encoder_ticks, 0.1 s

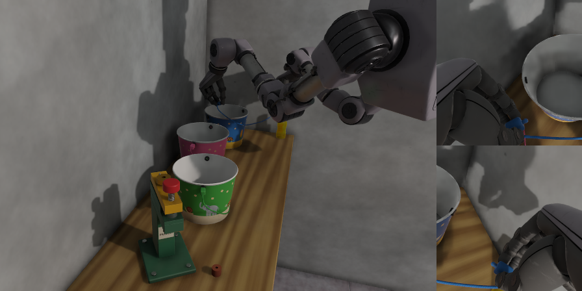R joints 34 -11 85 -11 -83 15, 643 -186 202, 0 14 -99, 98 -19 -3, 8, tips 15 34 124, 21 58 126, 5 58 125, -12 42 56, -28 40 51. L joints 45 -15 72 -10 -93 28, 655 120 230, -18 -30 -94, -92 -27 27, 8, tips 15 -32 125, 21 -55 126, 5 -56 125, -12 -43 56, -28 -40 51. Torso joints 536. Base. Camera -403 863 627, 74 -53 -41, -56 -83 4
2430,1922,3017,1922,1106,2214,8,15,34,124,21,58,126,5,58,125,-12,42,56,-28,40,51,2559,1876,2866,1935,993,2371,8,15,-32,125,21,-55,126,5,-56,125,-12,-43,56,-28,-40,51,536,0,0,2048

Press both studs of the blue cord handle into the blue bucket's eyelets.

2430,1922,3017,1922,1106,2214,0,18,56,116,20,46,121,5,48,120,-11,41,57,-27,40,51,2559,1876,2866,1934,993,2371,0,18,-56,116,20,-43,121,5,-45,120,-12,-43,56,-27,-40,51,536,0,0,2048
